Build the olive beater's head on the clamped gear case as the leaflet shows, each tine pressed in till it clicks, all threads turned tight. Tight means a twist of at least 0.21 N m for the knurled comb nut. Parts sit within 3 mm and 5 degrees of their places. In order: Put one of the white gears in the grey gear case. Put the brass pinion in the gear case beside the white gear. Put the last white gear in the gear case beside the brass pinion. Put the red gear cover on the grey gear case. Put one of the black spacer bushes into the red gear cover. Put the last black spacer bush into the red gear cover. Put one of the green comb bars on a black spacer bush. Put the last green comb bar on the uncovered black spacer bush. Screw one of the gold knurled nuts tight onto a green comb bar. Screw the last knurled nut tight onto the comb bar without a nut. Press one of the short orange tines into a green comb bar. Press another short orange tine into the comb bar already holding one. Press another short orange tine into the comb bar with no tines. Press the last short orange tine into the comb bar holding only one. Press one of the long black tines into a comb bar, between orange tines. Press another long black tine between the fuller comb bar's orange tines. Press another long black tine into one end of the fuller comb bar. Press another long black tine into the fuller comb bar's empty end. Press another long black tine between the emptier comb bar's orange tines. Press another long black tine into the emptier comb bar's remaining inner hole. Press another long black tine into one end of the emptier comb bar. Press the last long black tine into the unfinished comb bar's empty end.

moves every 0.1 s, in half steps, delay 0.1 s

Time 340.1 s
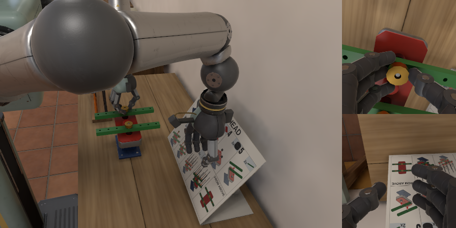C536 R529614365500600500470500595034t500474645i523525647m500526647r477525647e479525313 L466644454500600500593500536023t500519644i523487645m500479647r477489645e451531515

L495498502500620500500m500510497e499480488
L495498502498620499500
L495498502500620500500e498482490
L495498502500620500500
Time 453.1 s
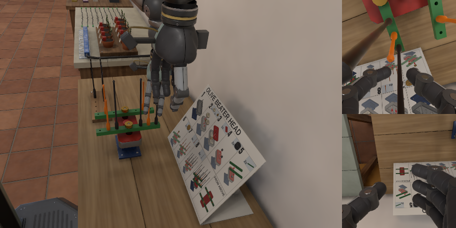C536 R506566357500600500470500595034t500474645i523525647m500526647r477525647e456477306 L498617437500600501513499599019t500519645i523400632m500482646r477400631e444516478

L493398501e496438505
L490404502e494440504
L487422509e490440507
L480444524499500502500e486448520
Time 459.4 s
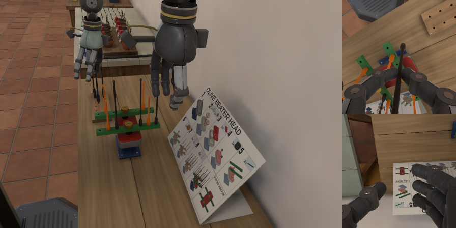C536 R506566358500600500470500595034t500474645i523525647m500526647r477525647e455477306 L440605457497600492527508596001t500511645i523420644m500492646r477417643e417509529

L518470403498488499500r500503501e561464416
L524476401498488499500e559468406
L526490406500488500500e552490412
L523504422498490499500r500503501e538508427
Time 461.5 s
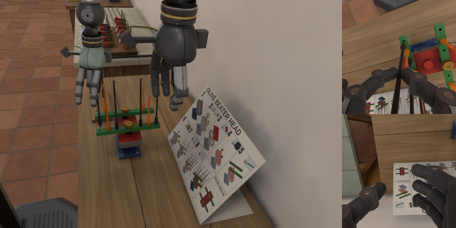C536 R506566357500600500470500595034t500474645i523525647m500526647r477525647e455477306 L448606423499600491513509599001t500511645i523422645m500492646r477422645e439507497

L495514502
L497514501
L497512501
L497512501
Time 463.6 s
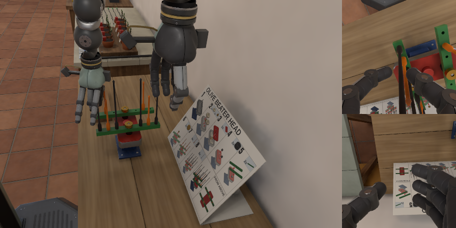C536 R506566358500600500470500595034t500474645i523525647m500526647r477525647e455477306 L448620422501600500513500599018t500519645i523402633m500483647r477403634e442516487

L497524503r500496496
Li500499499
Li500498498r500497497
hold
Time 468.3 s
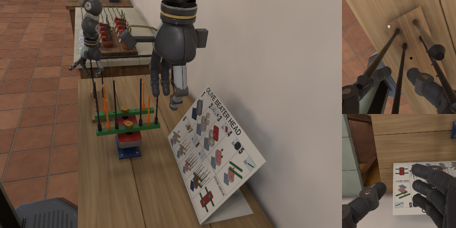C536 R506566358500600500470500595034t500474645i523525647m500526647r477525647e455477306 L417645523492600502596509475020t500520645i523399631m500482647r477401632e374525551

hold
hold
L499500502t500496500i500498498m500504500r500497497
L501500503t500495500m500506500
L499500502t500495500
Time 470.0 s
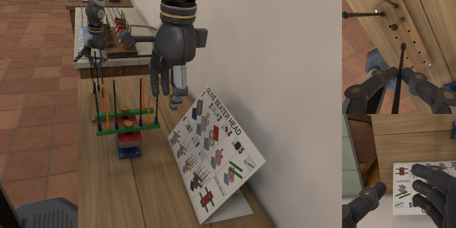C536 R506566358500600500470500595034t500474645i523525647m500526647r477525647e455477306 L428625510492600502595508470001t500511645i523406636m500493646r477409639e384519549

L563446425500522500500i500506504e593462457
L563446425500524500500e592454448
L565448426500524500500r500503502e589446440
L567452427498524499500r500505503e581446434
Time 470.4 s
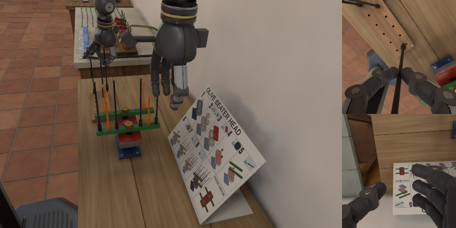C536 R506566358500600500470500595034t500474645i523525647m500526647r477525647e455477306 L442614493493600504589508455001t500511645i523412641m500492647r477411640e403511540

L569456426498524499500e574452431
L568462424500524500500e575454418
L569466422500522500500e571464412
L570474424500520500500e561478416
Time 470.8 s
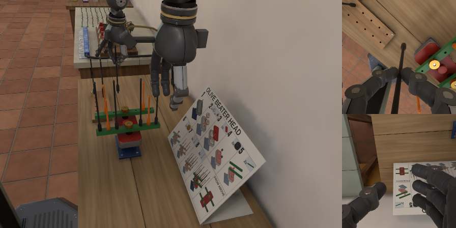C536 R506566358500600500470500595034t500474645i523525647m500526647r477525647e455477306 L457604477493600505579508439001t500511645i523414641m500492647r477416643e421499524

L567480425499518497500
L559494435499514497500
L545508450500510500500
L528520469500508500500
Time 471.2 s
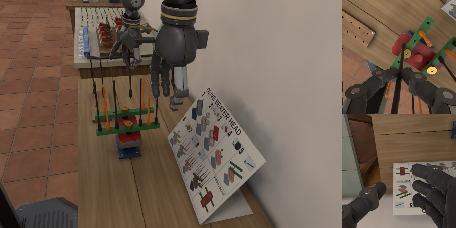C536 R506566357500600500470500595034t500474645i523525647m500526647r477525647e455477306 L472601461494600506570508429001t500511645i523414641m500492647r477416643e432497507

L513526486
L502518496499502497500
hold
hold
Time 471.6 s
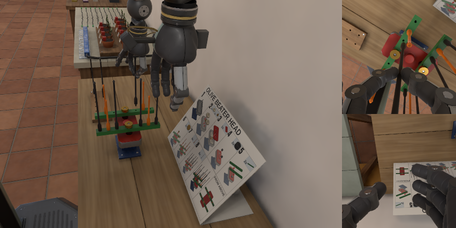C536 R506566357500600500470500595034t500474645i523525647m500526647r477525647e455477306 L477605456494600506567508426001t500511645i523414642m500492647r477416643e436500501

L497498503500500500500
hold
L497500501
L496508505
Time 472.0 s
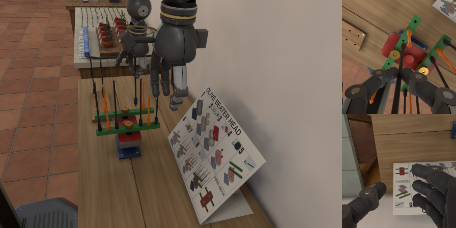C536 R506566357500600500470500595034t500474645i523525647m500526647r477525647e455477306 L477605456494600506567508426001t500511645i523414642m500492647r477416643e436500501

L496516509
L497520507
L497518503
L496514500
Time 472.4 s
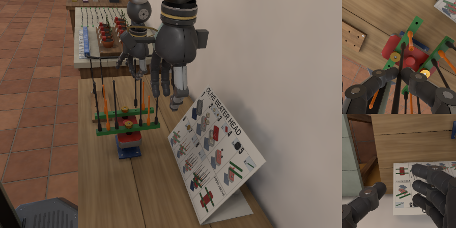C536 R506566357500600500470500595034t500474645i523525647m500526647r477525647e455477306 L477608457494600506567508426001t500511645i523414642m500492647r477416643e436502501

L497510501
L497512501
L497512501
L497508503
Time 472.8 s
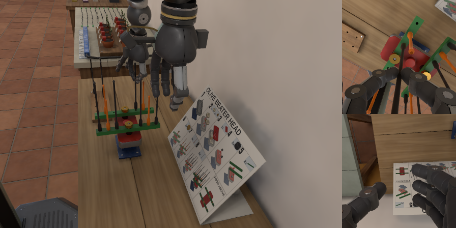C536 R506566357500600500470500595034t500474645i523525647m500526647r477525647e455477306 L477612457494600506567508426001t500511645i523414642m500492647r477416643e437504501

hold
hold
hold
hold
hold
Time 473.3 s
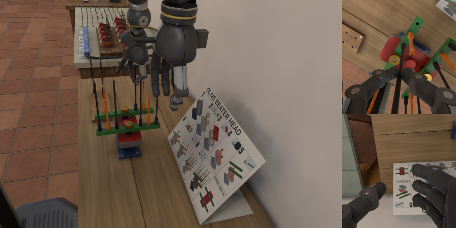C536 R506566357500600500470500595034t500474645i523525647m500526647r477525647e455477306 L477613457494600506567508426001t500511645i523414642m500492647r477416643e437505501

hold
L497498503
hold
L495498502
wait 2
L497500501t500496498m500506498
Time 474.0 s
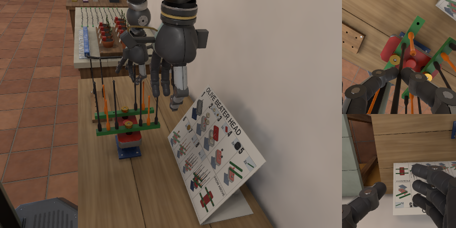C536 R506566357500600500470500595034t500474645i523525647m500526647r477525647e455477306 L476613457494600506567508426001t500511645i523414642m500492647r477416643e437505501

L497502501t500501500m500501500
Lm500499500
L497504503t500501500
L497512503495500496500t500501500m500499500
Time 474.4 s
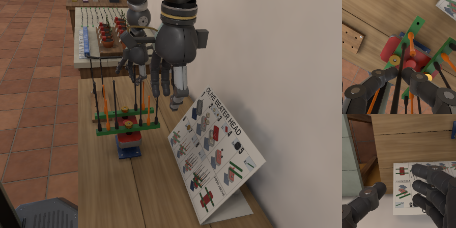C536 R506566357500600500470500595034t500474645i523525647m500526647r477525647e455477306 L476613457494600506567508426004t500513645i523414642m500491647r477416643e437505501

L497520501491500491500
L497522501491500491500t500505500i500499499m500495500r500499499
L495520502494500495500t500507500i500492494m500492500r500490494
L496518500t500505500i500490493r500488492
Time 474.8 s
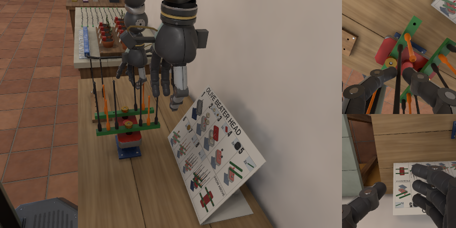C536 R506566358500600500470500595034t500474645i523525647m500526647r477525647e455477306 L476618457499600501567501426008t500515645i523414641m500489647r477416643e435508505

L498516499i500488492r500489492
L497518501i500490492
L497520503r500494496
L494524504i500496496r500495496
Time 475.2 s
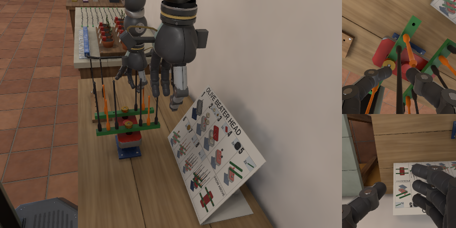C536 R506566357500600500470500595034t500474645i523525647m500526647r477525647e455477306 L477620456500600500567500426018t500518645i523401633m500483647r477407637e435510505

L494528504i500497498r500495496
Lr500493494
Li500496496
hold
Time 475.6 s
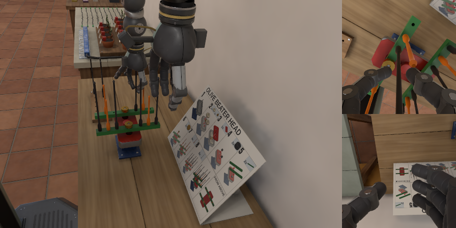C536 R505566357500600500470500595034t500474645i523525647m500526647r477525647e456477306 L477621456501600500567499426018t500519645i523400631m500483647r477399631e435510505

hold
L493502506t500501500
L493474506
L497436503
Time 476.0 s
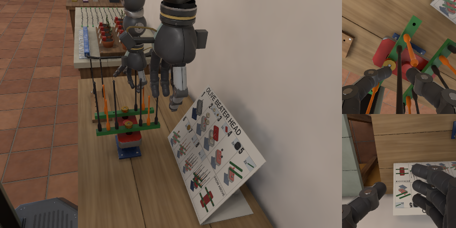C536 R506566357500600500470500595034t500474645i523525647m500526647r477525647e456478306 L476620457500600500567500426018t500519645i523398629m500483647r477397629e435510505

L497404501e489434506
L494396499
L491404500
L488424512
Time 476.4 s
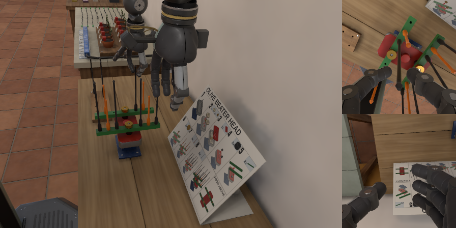C536 R506566357500600500470500595034t500474645i523525647m500526647r477525647e455478306 L476601457500600500567500426019t500519645i523398629m500483647r477397629e432498507

L483450527
L468472551499494502500
L451488572499484502500
L439502584499466502500
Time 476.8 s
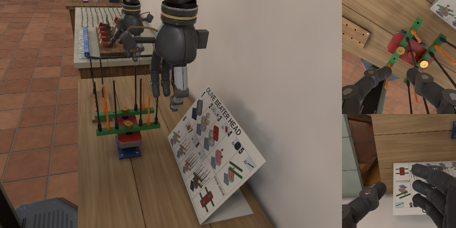C536 R506566357500600500470500595034t500474645i523525647m500526647r477525647e455478306 L471591465499600500570500428019t500519645i523398629m500483647r477397629e426491514

L435512589498450504500
L435518589498438504500
L435524589500430504500e432522566
L438530588501424507500e430524560
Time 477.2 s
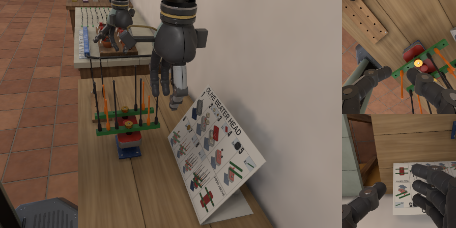C536 R506566358500600500470500595034t500474645i523525647m500526647r477525647e455478306 L458594484498600498592501461019t500519645i523398629m500483647r477397629e412495531

L439534584501422507500e433528550
L437542583501422507500
L439544580502426505500
L439546580504434506500
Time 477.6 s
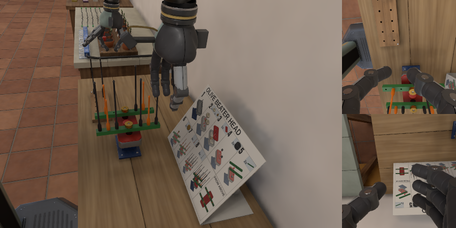C536 R506566358500600500470500595034t500474645i523525647m500526647r477525647e455477306 L445602503494600496598506519019t500519645i523398629m500483647r477397629e396501543

L443546577502446505500
L443550575503464503500
L445554572501480503500
L456556557
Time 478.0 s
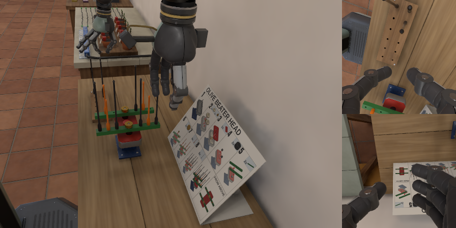C536 R506566358500600500470500595034t500474645i523525647m500526647r477525647e455477306 L433613520492600495585509552019t500519645i523398629m500483647r477397629e380508550

L471562539
L485576519503500499500
L494586504
L496586498
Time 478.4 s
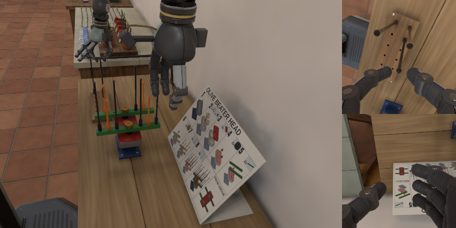C536 R506566358500600500470500595034t500474645i523525647m500526647r477525647e455477306 L428629527492600495584509554019t500519645i523398629m500483647r477397629e375515552

L499572497
L498556499
L498538499e511526494
L496520498e506520496
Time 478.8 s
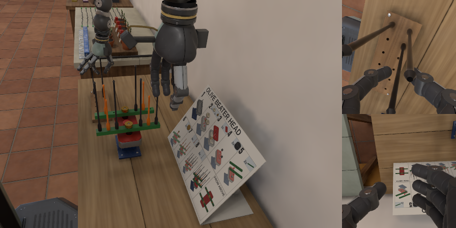C536 R506566358500600500470500595034t500474645i523525647m500526647r477525647e455477306 L428644527492600495584509554019t500519645i523398629m500483647r477397629e380522550

hold
hold
hold
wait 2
L499498497
